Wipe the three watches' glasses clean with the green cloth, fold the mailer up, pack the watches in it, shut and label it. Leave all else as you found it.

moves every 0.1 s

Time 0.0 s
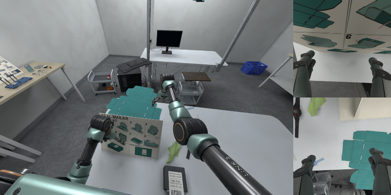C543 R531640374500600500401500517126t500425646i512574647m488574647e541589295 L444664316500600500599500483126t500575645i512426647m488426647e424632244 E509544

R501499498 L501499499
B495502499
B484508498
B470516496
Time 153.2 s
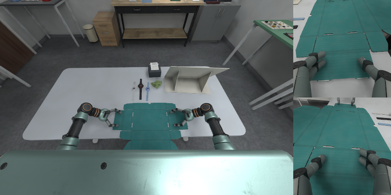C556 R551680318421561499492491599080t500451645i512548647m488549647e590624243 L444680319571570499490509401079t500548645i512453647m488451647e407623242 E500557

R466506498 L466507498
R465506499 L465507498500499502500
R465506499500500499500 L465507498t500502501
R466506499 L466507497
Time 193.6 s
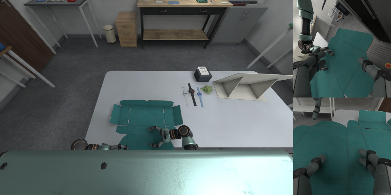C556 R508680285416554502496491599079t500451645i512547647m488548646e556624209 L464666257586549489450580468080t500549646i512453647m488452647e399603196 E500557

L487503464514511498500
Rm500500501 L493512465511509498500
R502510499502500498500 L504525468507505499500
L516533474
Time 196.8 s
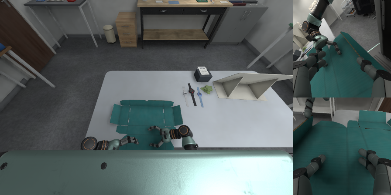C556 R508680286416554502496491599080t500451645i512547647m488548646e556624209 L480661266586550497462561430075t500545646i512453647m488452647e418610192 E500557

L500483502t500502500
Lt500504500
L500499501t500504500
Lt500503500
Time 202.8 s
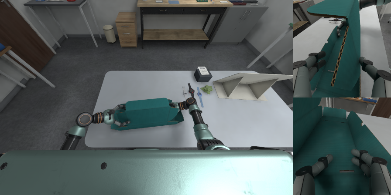C556 R529680335413549502493483598044t500469645i512530647m488531647e573626259 L467650314577555533528517406080t500549646i512453647m488452647e406619217 E500557

L493523519490484504500
L493527518490485505500t500498499
L494530515490486505500
L495533516493489505500
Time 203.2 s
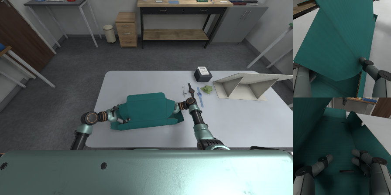C556 R529680335413549502493483598044t500469645i512530647m488531647e573626259 L464662322565565540549504413081t500550645i512453647m488452647e416624220 E500557

L496537517497494503500
Rt500488502 L497533516
L498520509500499501500t500495501
L499507496t500493502
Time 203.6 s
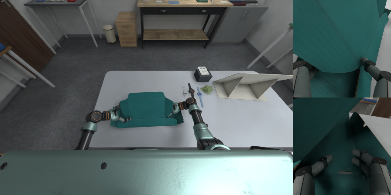C556 R529680335413549501492484598045t500468645i512530647m488531647e573626260 L463671327564566540552502414084t500553644i512453647m488452647e421626225 E500557

L499501481502501502500t500492502
Rt500490502 L497499471t500492502
L493500467t500494501
Rt500491502 L487504468501501501500t500506501i500491500m500491500
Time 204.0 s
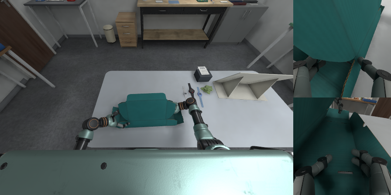C556 R529680335413549501493484598045t500468645i512530647m488531647e573626259 L461671315563567540551504414077t500546646i512452647m488452647e416622215 E500557

L480506475501502500500t500517500i500482500m500483500
Rt500491502 L476505484503506500500t500526499i500480500m500481500
Rt500492501 L477501494505512500500t500518498m500486499
L478496501506516500500m500493500
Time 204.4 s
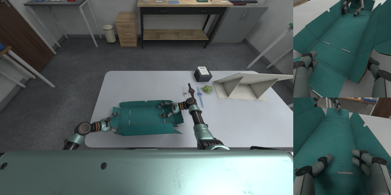C556 R529680335413549502493484598045t500468645i512530647m488531647e573626259 L452672309567565536541508409122t500571646i512431647m488432647e403615212 E500557

L479493506506518500500t500501500
L478491507506518501500
Rt500492502 L479491508507518501500t500499500
L479491507507518500500
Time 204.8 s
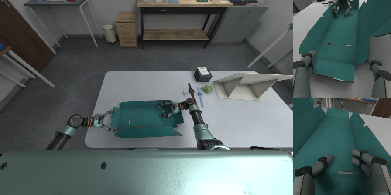C556 R529680335413549502493484598045t500468645i512530647m488531647e573626259 L443669312574563524517517403124t500571646i512431647m488430647e392611221 E500557

Rt500493502 L479491507506518500500
L483492506505514500500
hold
L499499501500502500500
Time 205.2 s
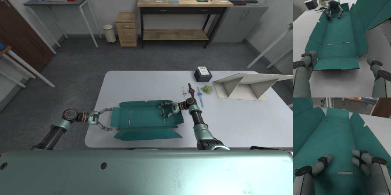C556 R529680335413549501492484598044t500468645i512530647m488531647e573626259 L438666313577562515501523403123t500570645i512431647m488430647e388610228 E500557

Rt500493502 L501500500
Rt500493502
hold
hold
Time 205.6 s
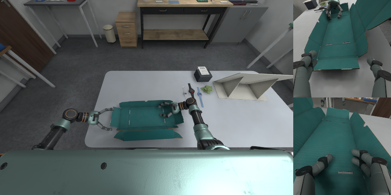C556 R529680335413549501492484598044t500469645i512530647m488531647e573626259 L438666314577562515501522403123t500570645i512431647m488430647e388610228 E500557

hold
Rt500493502 L501499499
hold
Rt500494501
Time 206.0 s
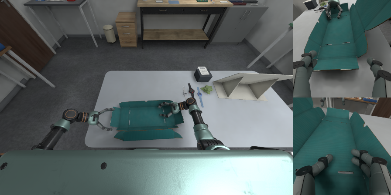C556 R529680335413549501492484598044t500469646i512530647m488531647e573626259 L438666313577562515501522403123t500570645i512431647m488430647e388610228 E500557

hold
hold
L503500489500496500500t500504500i500496500m500497500
L507501480500493500500
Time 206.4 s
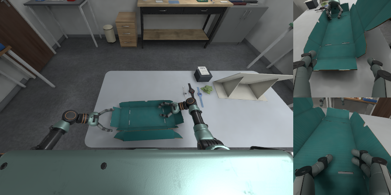C556 R529680334413549501492484598044t500469645i512530647m488531647e573626259 L438666310577562517504522403126t500573645i512428647m488428647e387609226 E500557

Rt500494502 L517507484501491500500
L525512498503490499500
L523510512505488499500
L514505521506486499500
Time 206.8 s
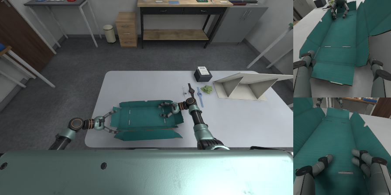C556 R529680335413549501492484598044t500469645i512530647m488531647e573626259 L446670311574560532519527406126t500575645i512426647m488427647e393611218 E500557

L506498526505485499500
L502494526505485499500
L503491524504484499500
L507492521504483499500
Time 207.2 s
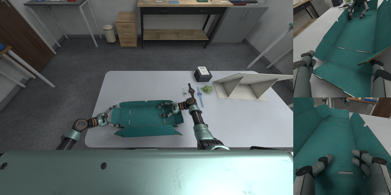C556 R529680335413549501492484598044t500469645i512530647m488531647e573626259 L448668321566556550539532414126t500576645i512426647m488427647e398614216 E500557

L516492518504483500500t500498501
L520492516503485500500
L511494514499497500500t500497502
L498497514495510501500t500498501
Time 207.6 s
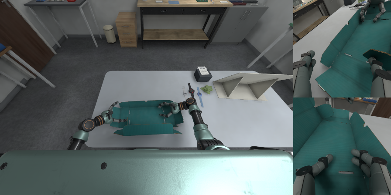C556 R529680335413549502493484598044t500469645i512530647m488531647e572626259 L453665327558555560550534421126t500574646i512426647m488427647e409619215 E500557

L490500514493517501500
L488500514492518500500
L489499514492519500500
L490499513492519500500
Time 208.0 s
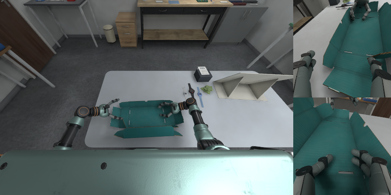C556 R529680335413549501492484598044t500469645i512530647m488531647e573626259 L449665333571561535526524406126t500573646i512426647m488427647e403620231 E500557

L492501512492518500500t500501500
Rt500493501 L493503511491518501500
L495505510489516501500
L497508508486513500500
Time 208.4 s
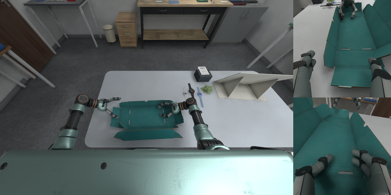C556 R529680335413549501493484598044t500469645i512530647m488531647e573626259 L446667336577564509502511401126t500574646i512426647m488427647e406622250 E500557

Rt500493502 L500511505484512500500
L502512501484511501500
L504511492489510501500
L504509482496509502500
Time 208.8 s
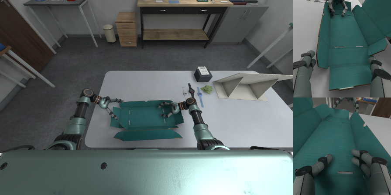C557 R529680334413549501493484598045t500468645i512530647m488531647e573626258 L447671334576563486488492401126t500574646i512426647m488427647e413621265 E500557

Rt500494502 L505506475502509502500
L507502473505511502500
L509501476505514502500t500500499
L513501483505516503500i500503501
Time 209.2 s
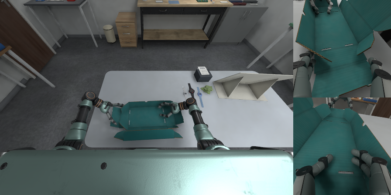C556 R529680335413549501492484598044t500469645i512530647m488531647e573626259 L449673324571567477471498404126t500574646i512424646m488427647e414623259 E500557

L521502489504514502500i500504501
L528502493504508501500i500505501
L531502497502498500500i500504501
Rt500494501 L530502501500489498500
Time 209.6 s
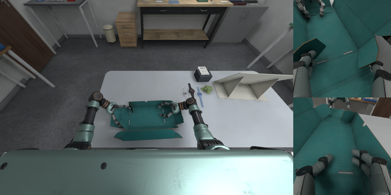C556 R529680334413549501492484598044t500469646i512530647m488531647e573626259 L460674322569569477466502406126t500574645i512429647m488427647e422626257 E500557

L528502503498485497500
L527502504498484497500
L528502503499484497500i500499500
L530503502500485498500t500499501i500498500
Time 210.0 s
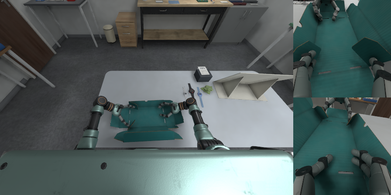C556 R529680334413549501492484598044t500469645i512530647m488531647e573626259 L472675323575565491487501401126t500576645i512428647m488428647e428628251 E500557

L531503501500485498500
L527503502499486499500m500499499
L517502504499490499500
L507501506m500498499
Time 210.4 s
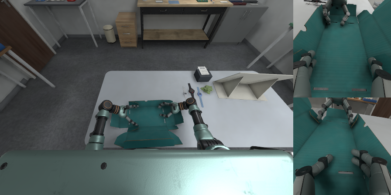C556 R529680335413549501493484598044t500469645i512530647m488531647e573626259 L480675324576564502503500400126t500574646i512427647m488428647e435630244 E500557

L501501500
L498500493t500496500i500503500m500502500
L485499493t500488504i500509503m500509503
L470496498t500475506i500519505m500520505
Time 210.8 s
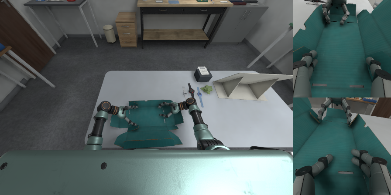C556 R529680335413549502493484598044t500469645i512530647m488531647e572626259 L477675323576564503504500400116t500566648i512433649m488433648e433630243 E500557

L460495501t500469504i500525505m500525504
L457495502t500472501i500522503m500523502
L460497501502501500500t500477497i500519500m500519500
Rt500494502 L465499501503502501500t500483495i500515498m500515498
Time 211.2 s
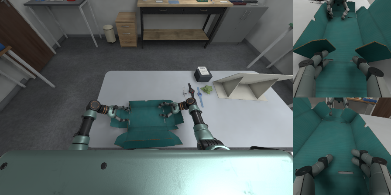C556 R529680334413549501493484598044t500469645i512530647m488531647e573626259 L460674324576565503503501400054t500531650i512460652m488461651e418627243 E500557

L477506500505504503500t500487494i500513496m500513496
L489513500506506503500t500531497i500478495m500478496
L497513500t500502498i500508496m500507497
L499507500502502501500t500505498i500503497m500502498
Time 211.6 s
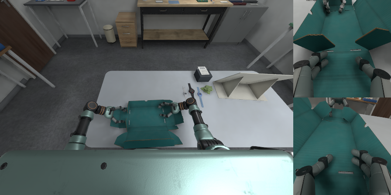C556 R529680335413549501492484598044t500469645i512530647m488531647e573626259 L456678324575566503497507400058t500537647i512462648m488462648e415626244 E500557

Lt500502498i500500498m500500498
Lt500517499i500483499m500483499
R500500500500500500500 Lt500524500i500476500m500476500
Lt500519500i500481500m500481500
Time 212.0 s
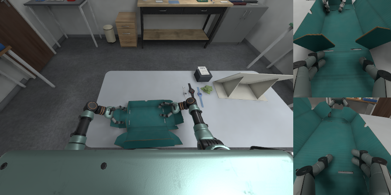C556 R529680335413549501492485599046t500467646i512530647m488531647e573626259 L456678324574567503496508400091t500554646i512447647m488447647e415626244 E500557

hold
hold
Rt500499500
hold
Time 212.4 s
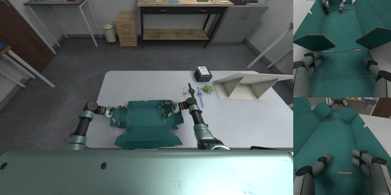C557 R529680334413549501492484598047t500466647i512530647m488531647e573626259 L456678323574567503496508400104t500561646i512440647m488440647e415626243 E500557

Rt500499500 L500500500
R499505496502500499500t500499499 L500506499
R498508493503501498500t500500499 L499512498
R498509493 L499510498
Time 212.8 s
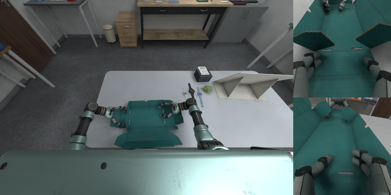C556 R529680334413549502492483598045t500468645i512530647m488531647e573626258 L456680323575566503496508400105t500562646i512440647m488440647e415626244 E500557

Rt500498501 L499507499
hold
Rt500495502
R500507499t500491502i500504500m500503500
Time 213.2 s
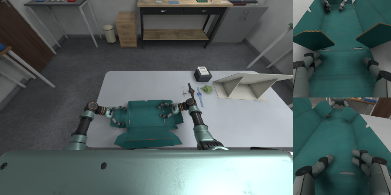C556 R529680334413549502493483598042t500471644i512530647m488531647e572626258 L455680324575566502497507400104t500561645i512440647m488440647e415626245 E500557

R501502498t500481502i500512500m500512500
R502495497t500469501i500520500m500519500 Lm500499499
R504488496t500460498i500525500m500525500
R505483496t500456493i500526500m500526500 Lm500498499
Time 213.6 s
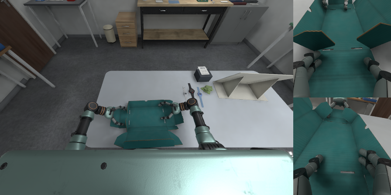C556 R530678333413550503493483598087t500444646i512549647m488549647e574627255 L455680324575566502497507400105t500562645i512440647m488441646e415626244 E500557

R504480497t500476497i500521500m500521500 Lm500497500
R504481497t500495502i500515499m500515499
R506483497t500503503i500509499m500509499
R510484495 Lt500499500m500497500
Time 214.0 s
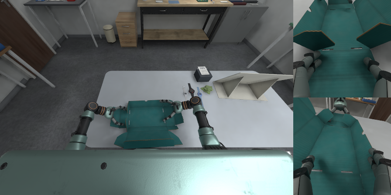C556 R532670331414550503493482598126t500424645i512573646m488573646e577627252 L455680324575566502496507400105t500562645i512440647m488441647e415626245 E500557

R512485495t500502501
R513486495
R512487495 Lm500496500
R512487495 Lt500499501
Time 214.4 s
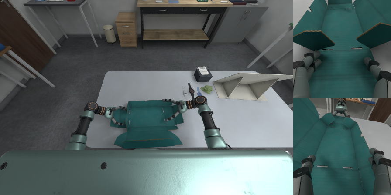C556 R537665330414550503493482598126t500425645i512574646m488574646e582626249 L455680324575566502497507400105t500562645i512440647m488440647e415626245 E500557

R514490494
R515493493
R516496492
R517496492 Lt500498501
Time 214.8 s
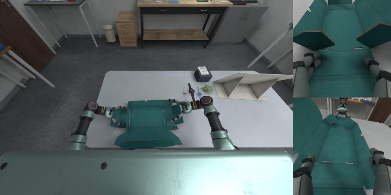C556 R543662327414550503493482598126t500425645i512574646m488574646e589624246 L455680324575566502496507400106t500562645i512440647m488439647e415626245 E500557

R517496492
R516497492
R516498491500500499500 Lm500499499
R515500490
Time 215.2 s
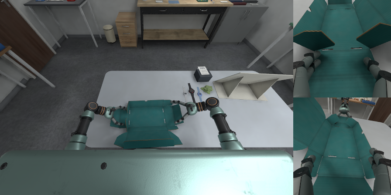C556 R551661323414551503493482598126t500425645i512574646m488574646e595621243 L455680324575566502496507400106t500562646i512440647m488439646e415626245 E500557

R515501490500501499500 Lt500498500
R514502490501501498500 Lm500499500
R514502490501501498500
R513501490500501498500
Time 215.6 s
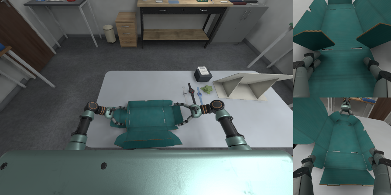C556 R557662319415553505494481598126t500425645i512574646m488574646e601618239 L455680324575566502496507400106t500562645i512440647m488438646e415626245 E500557

R513503489501502497500 Lm500500501
R510506489501503496500
R508508488502503495500
R507507488502503494500
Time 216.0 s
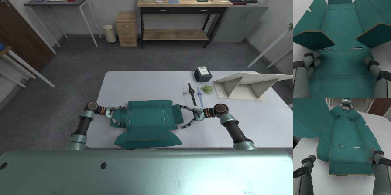C556 R561664314419558509496480598126t500425645i512574646m488574646e607614233 L455680324575566502497507400106t500562645i512440647m488439647e415626245 E500557

R508507488502504494500 Lm500501500
R506508489501504495500
R493511493502506497500
R478515500504508500500
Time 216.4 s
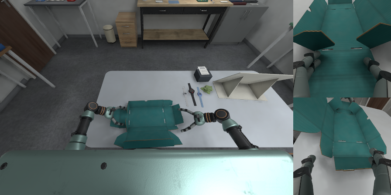C556 R561669311423562516502477597126t500425645i512574646m488574646e609611226 L455680324575566502496507400106t500562645i512440647m488439646e414626245 E500557

R475512510505511502500 Lt500497501
R483504521506513502500
R492497527505515501500 Lm500502500
R496493529505515501500
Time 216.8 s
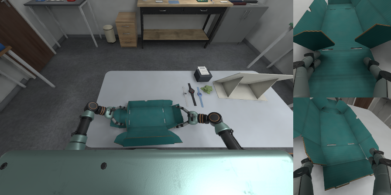C556 R556670320426558535521470593126t500425645i512574646m488574646e602616223 L455680324575566502496507400106t500562645i512440647m488439646e415626245 E500557

R495491526505516501500
R490491521504517501500 Lm500502501
R483492516504517501500t500502501
R477492514504515500500 Lm500502501
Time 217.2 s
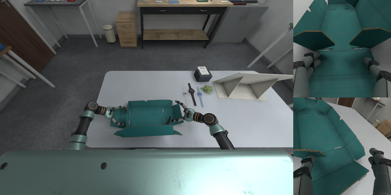C556 R551667328436555554541466584126t500424645i512574646m488574646e596618220 L455680324575566502497507400106t500562645i512440647m488439646e415626245 E500557

R485493514500505500500
R498496515496492499500 Lm500503501
R508499516493484499500t500501500 Lt500497501
R510500516492482499500t500501500
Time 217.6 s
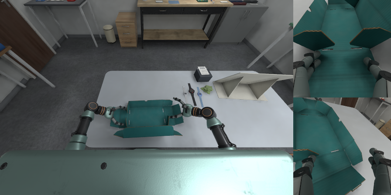C556 R551665334431558543532470590126t500426646i512574646m488574646e593622228 L455680324575566502497507400106t500562645i512440647m488439647e415626245 E500557

R509499515492481499500
R508498515492481498500 Lm500503501
R507500514492482498500t500499500
R506502513491482498500 Lt500496501
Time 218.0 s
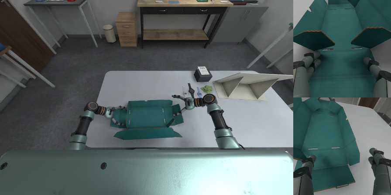C556 R554666339424563517506480598126t500426646i512574646m488574646e592622248 L455680324575566502497507400106t500562645i512440647m488439647e415626245 E500557

R504505511489484499500
R501508508486487498500
R499511505484488498500 Lm500503500
R497512501485489498500
